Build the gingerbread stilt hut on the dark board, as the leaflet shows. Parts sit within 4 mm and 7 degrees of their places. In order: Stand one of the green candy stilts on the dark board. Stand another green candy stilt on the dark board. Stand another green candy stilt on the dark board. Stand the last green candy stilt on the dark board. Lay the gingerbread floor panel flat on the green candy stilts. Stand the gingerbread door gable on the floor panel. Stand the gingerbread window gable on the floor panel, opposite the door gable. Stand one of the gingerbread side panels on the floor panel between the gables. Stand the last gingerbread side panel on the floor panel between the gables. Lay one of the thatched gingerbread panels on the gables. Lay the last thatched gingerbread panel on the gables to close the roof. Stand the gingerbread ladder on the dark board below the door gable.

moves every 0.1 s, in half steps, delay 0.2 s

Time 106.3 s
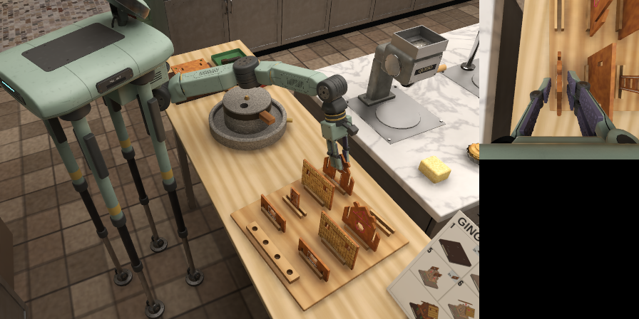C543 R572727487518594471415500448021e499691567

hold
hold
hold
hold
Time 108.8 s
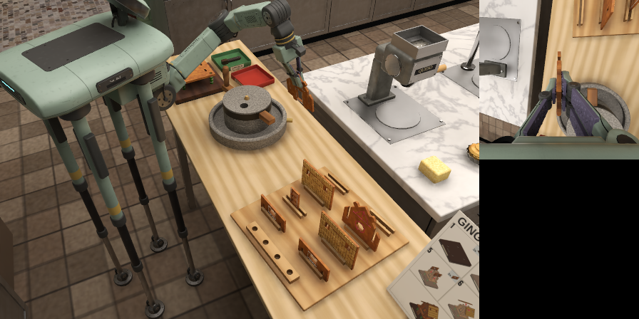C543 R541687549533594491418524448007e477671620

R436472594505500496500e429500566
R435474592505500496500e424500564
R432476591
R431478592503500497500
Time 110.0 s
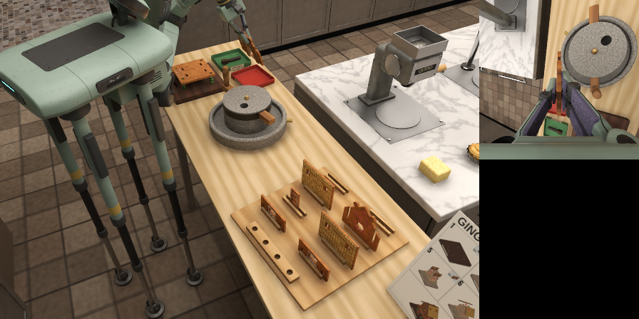C543 R496675605542591495420534451007e422675655

R413502575499504498500e367520490
R412506571497504499500e372520479
R407510571497504499500e366520464
R408514566497504499500e373518455
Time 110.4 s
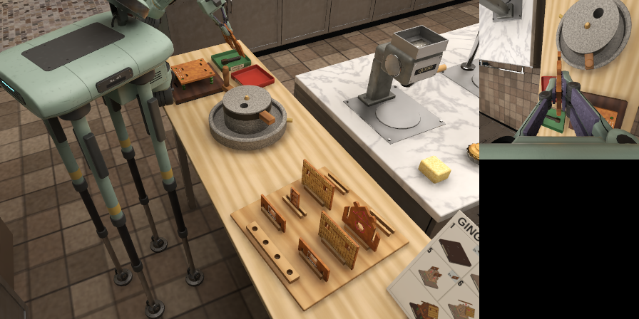C543 R478675621544590493419536453007e394679656

R404518563498504501500e385526453
R405524559496506501500e395522445
R405530554496506501500e396516431
R404536551496506501500e403512422
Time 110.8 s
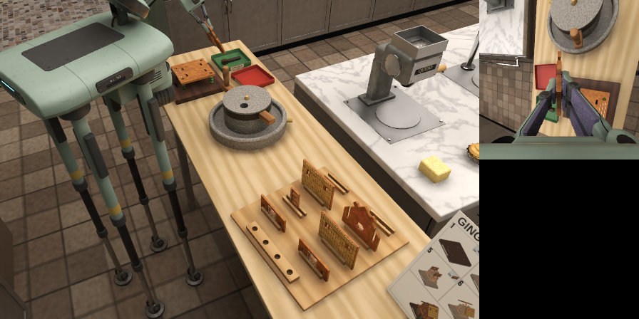C543 R455679636544589489418535455007e362686644

R400542548496506501500e409510415
R404550540496506501500e424518422
R410556533497506503500e435520427
R420564525498506505500e448516432
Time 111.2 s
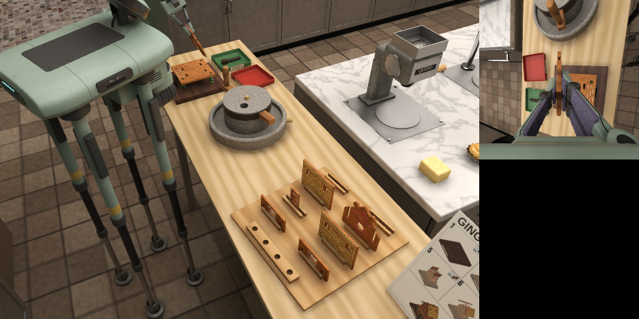C543 R438686645544589485416534457007e347688631

R430568519497506503500e457518440
R449568511499504503500e467534459
R468560506e476524466
R486548503501502502500e484502470
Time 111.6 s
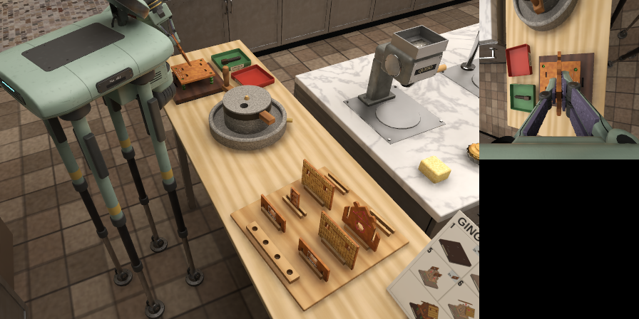C543 R421700649542589481414532460007e335693617

R494536500e492496480
R500518500e496498491
Re499500498
R500498500
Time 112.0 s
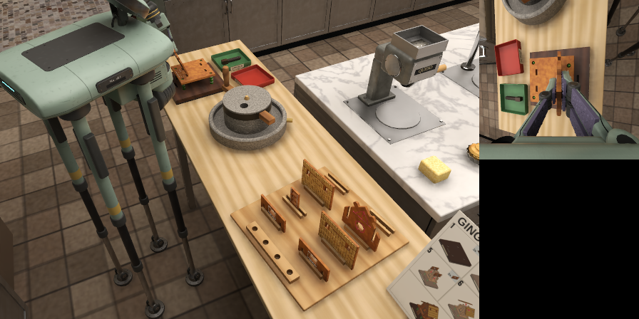C543 R418709650540589480413531461007e331696611

hold
R500500500
R500502500
R499506498
R499508498
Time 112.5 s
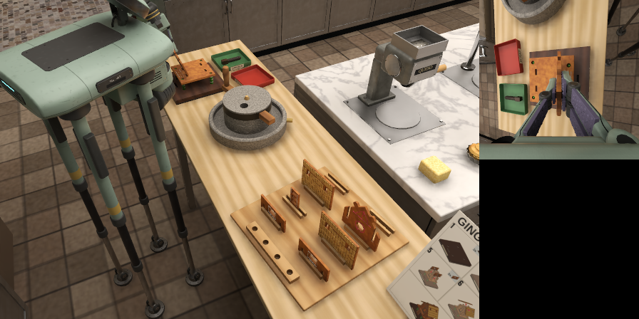C543 R419709650541589481413531461007e331696611

R500508500
R500508500
R500508500
R497506499
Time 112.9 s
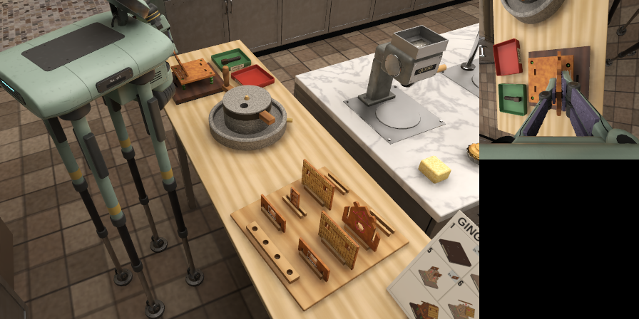C543 R418711650541589481413531461007e331697611

R497502499499500503500
R509498505494500513500
R523494510491500525500
R531496514488500530500
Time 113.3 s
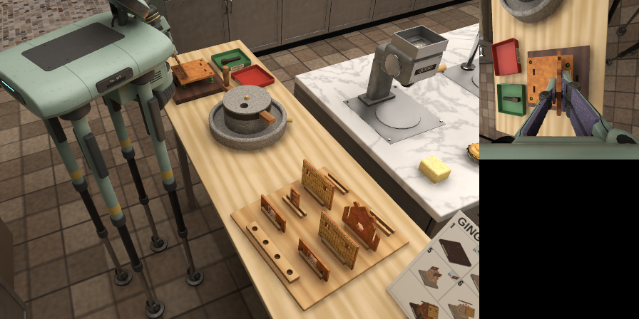C543 R418712650540589480413531461007e331697610

R531498514488500530500
R526500511489500526500e548446541
R521504509493500520500e540460530
R512506504495500510500e521480515
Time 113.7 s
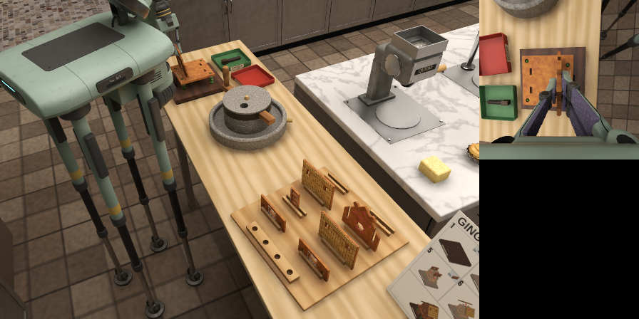C543 R424711652522594473409510460007e340685621

R505508502
R501510502
R501510502
hold
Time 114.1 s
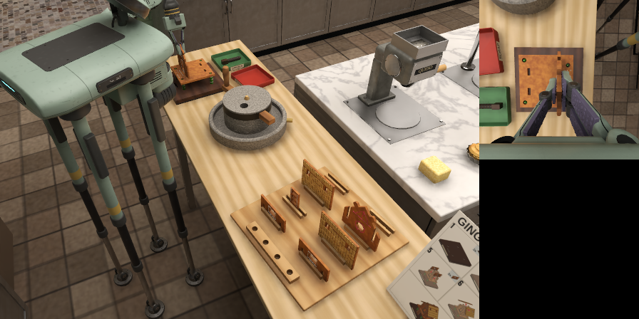C543 R427713653513594469409499459007e345680625

hold
R500504500500500500526
hold
R502502499
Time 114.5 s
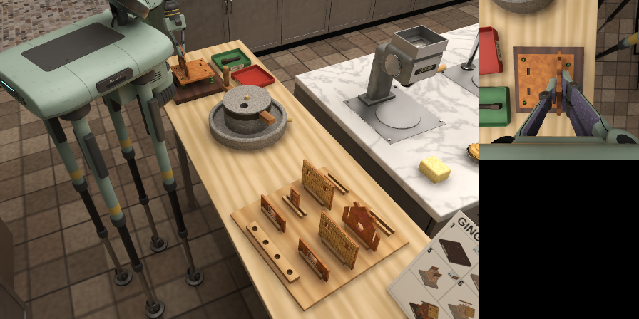C543 R427713653513594469409499459007e345680625

hold
hold
hold
hold
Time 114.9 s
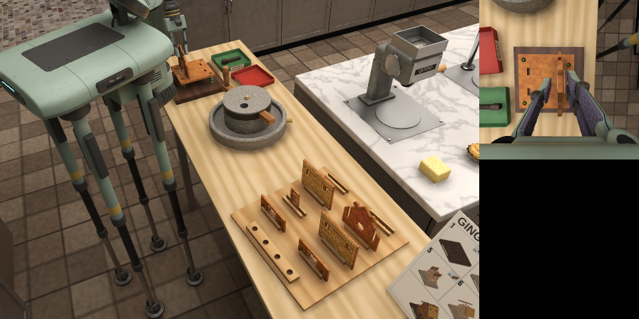C543 R427714653513594469409499459032e345680626

hold
R499492503
R496480506
R494462511
R493448516
R503440503502500499500
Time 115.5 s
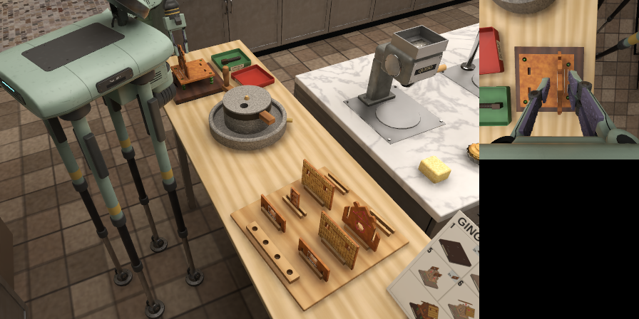C543 R426712654514594469409500459033e346680626

R524440473504500499500e515482505
R543448445504498499500e515492511
R554460425503498497500e515498518
R559470419e519498521
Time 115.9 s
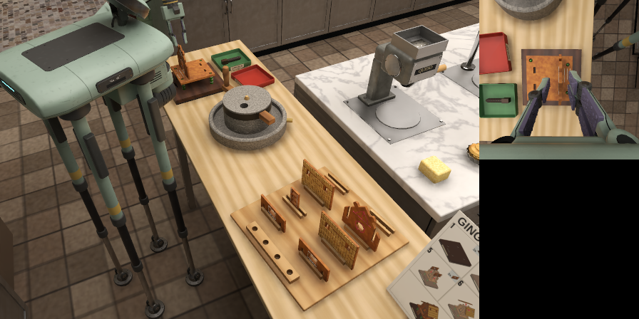C543 R428700654514594470409501459033e349676626

R561478414502498499500e527504530
R562482411502498499500e533496530
R564484411502500499500e542492535
R563484413500500500500e555492543
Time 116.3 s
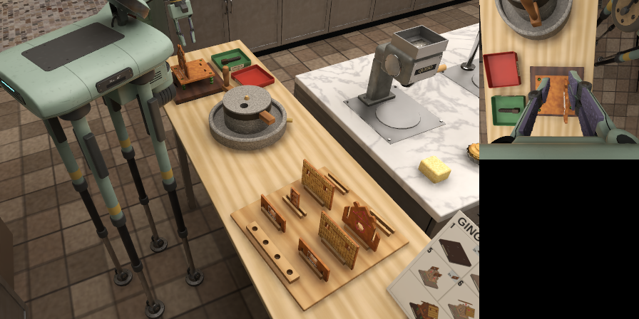C543 R439693637515595473409502458033e353675631

R565486412501498502500e565490545
R562488416501498502500e575486544
R559488421501500502500e573478534
R550490431501500502500e572482530
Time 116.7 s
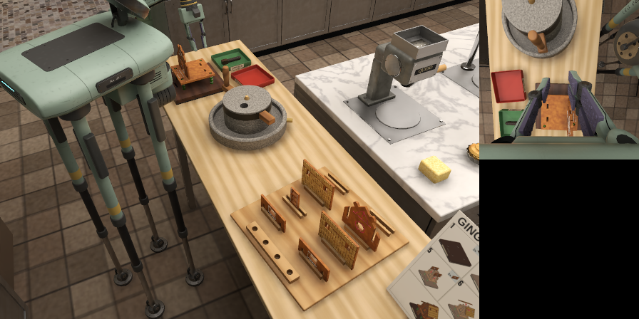C543 R453690619515596475410503457033e364673639

R542492443e569490529
R534494456498498501500e559496524
R524496469498500501500e545496517
R516496481498500501500e530498510
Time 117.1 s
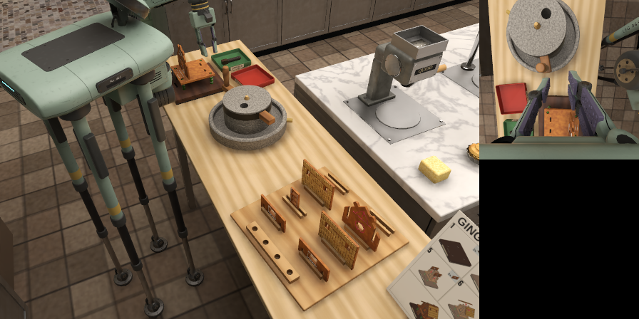C543 R464687603513596476410501457033e382668646

Re515500505
R502500499
R500500500500500500500
hold
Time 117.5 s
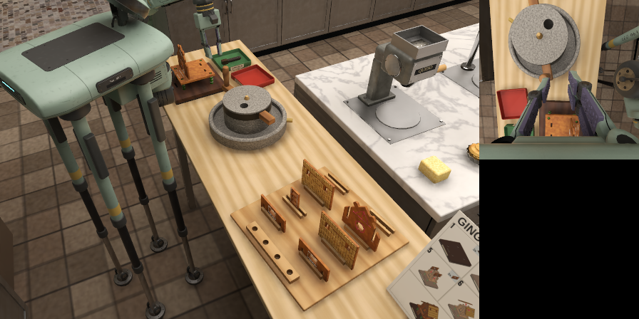C543 R467687600512596475410500457033e386668648

B500499500
B498495500
B495489500
R499500498 B492483500
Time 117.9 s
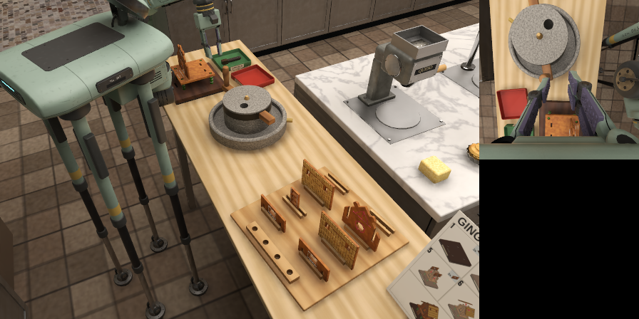C543 R467687600512596475410500457033e386668648

B490477500
B488471500
B486467500
B484463501
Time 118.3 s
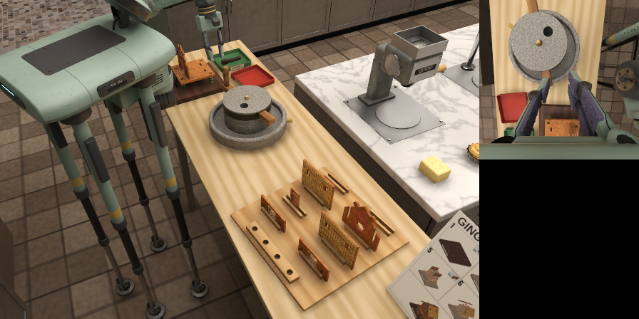C543 R470687593512596475410500457033e388668641

B482460501
B481458501
B481457500
B481456500
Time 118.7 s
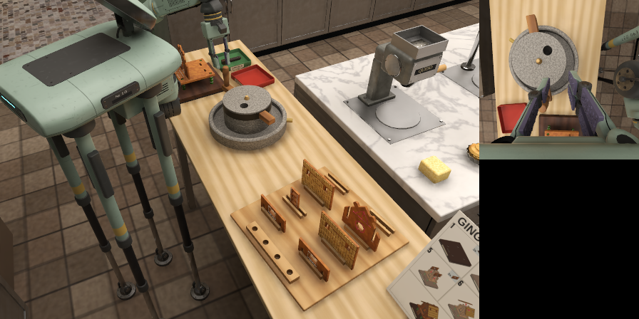C543 R476687579512596475410500456033e395668626

B481457500
B482459500
B483461500
B485464501
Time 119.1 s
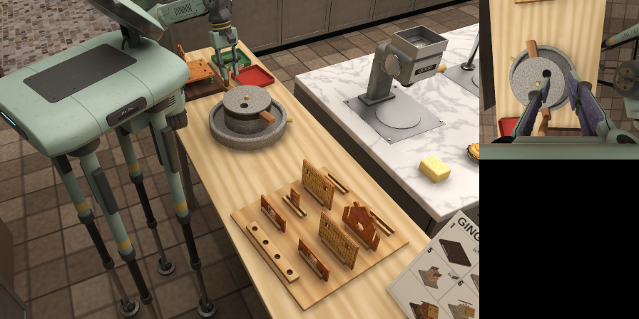C543 R484687560512596475410500456033e402668608

B486467501
B488473500
B490478500
B493483500
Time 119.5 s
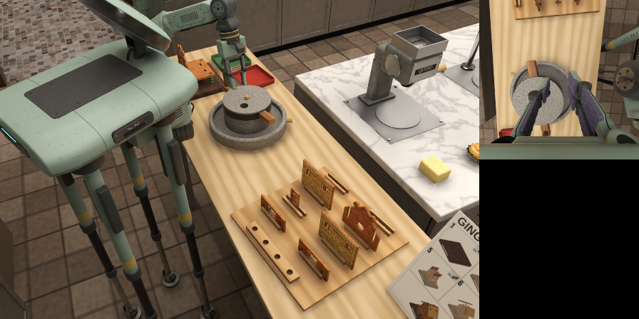C543 R491687545512596476410500456033e409668592

B495489500
hold
hold
hold
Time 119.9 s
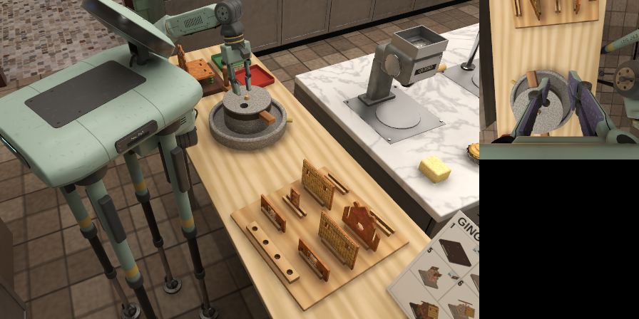C543 R494687537512596476410500456033e412668585

hold
hold
hold
hold
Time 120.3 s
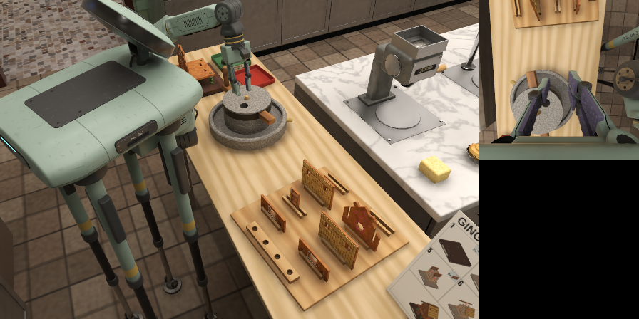C543 R494687537512596475410500456033e412668585

R510502487
R521506472e535496508
R533512457501500502500e566504521
R544518448501500502500e592510526
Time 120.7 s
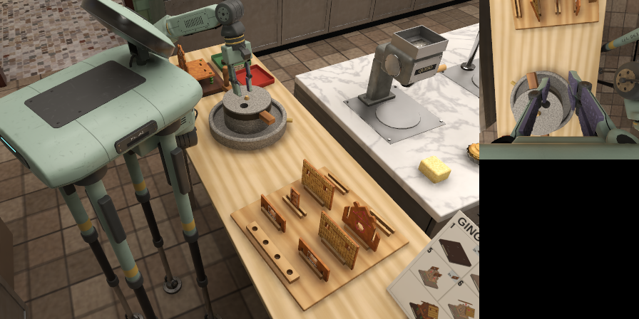C543 R495687536512596475410500456033e413668585

R554520436503500501500e616510523
R562520422503500503500e640510516
R567520414503498503500e651510501
R569520413503498503500e649508485
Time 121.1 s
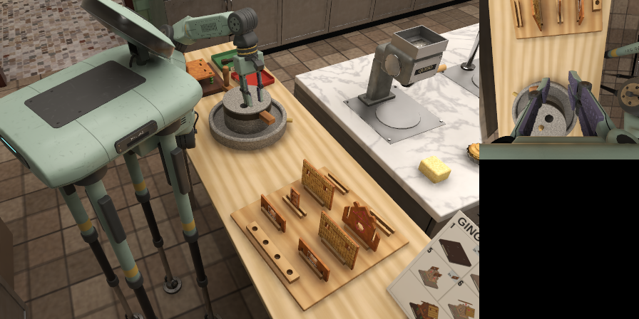C543 R505690524511597477410500456033e431669589

R571518412503498501500e643506470
R571516412503498501500e642510457
R570516410504498500500e633506444
R573516411505498502500e622504433
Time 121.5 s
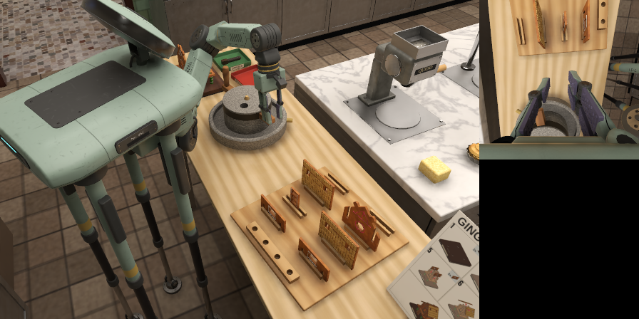C543 R520694505508598480411498455033e462670587

R573512411505498502500e608500424
R573512411505498502500e605506416
R571512412506496500500e594508412
R574512409506496500500e581500404
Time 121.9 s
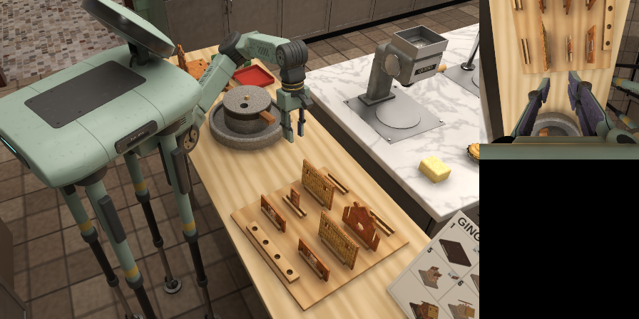C543 R535697487506599484411498454033e489670573

R573512411507498502500
R572512414507498502500
R573512413507496502500
R573512413507496502500
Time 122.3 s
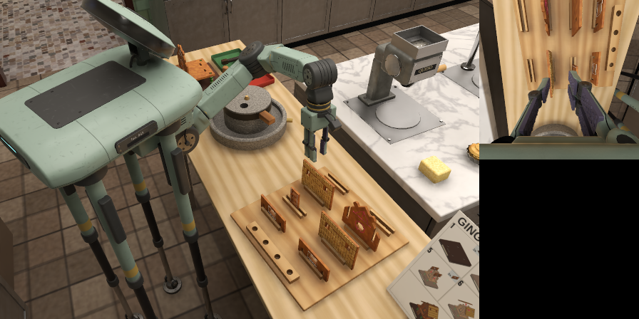C543 R550700468504599489412498453033e507670553

R575514411507496502500
R573516413506496500500
R570520421506496500500
R564526428506498500500
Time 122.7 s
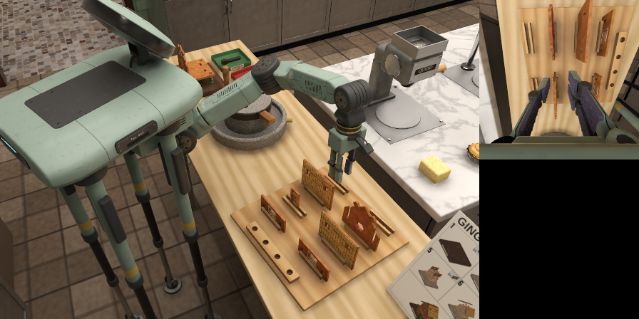C543 R565703449501600495413498450033e517670527

R551532444504498500500
R537536458504498500500
R524536480502498499500
R511530496
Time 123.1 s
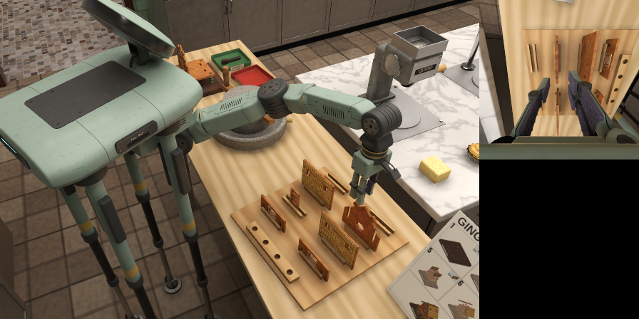C543 R576709435499600499414499449033e520674502

R506518504
hold
hold
hold
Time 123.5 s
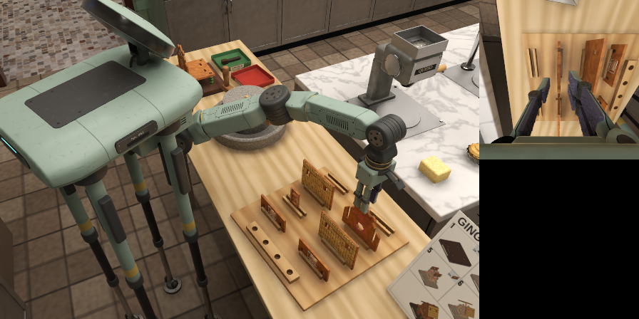C543 R578714433500600500415500448033e521678498

R500516500
R500532500
R501548502
R501552502
R500548500
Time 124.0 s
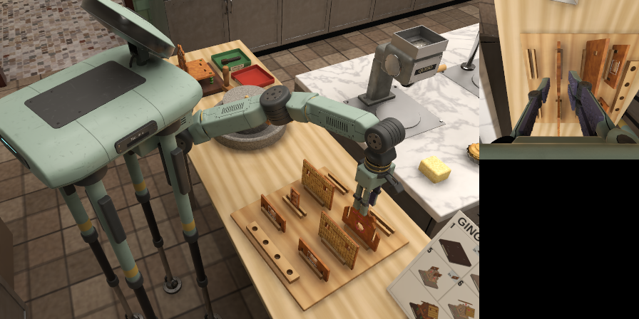C543 R578718433500600500415500448033e522680500

R499534498
R500518500
hold
hold
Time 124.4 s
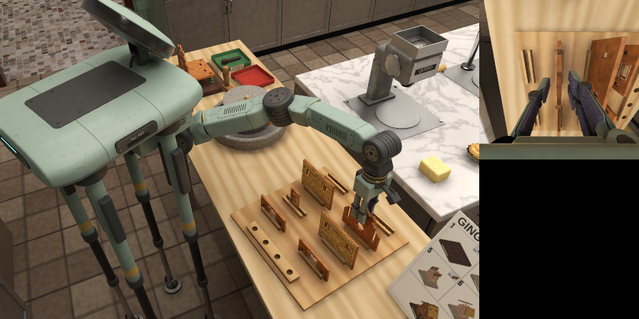C543 R578726433500600500415500448033e524683503

R499498498500500500467
hold
hold
hold
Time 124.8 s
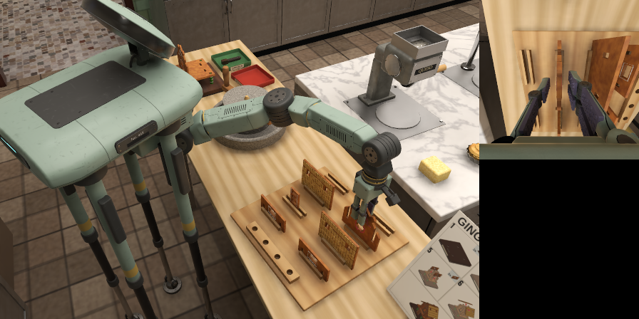C543 R578727433500600500415500448032e524683503

hold
hold
hold
hold
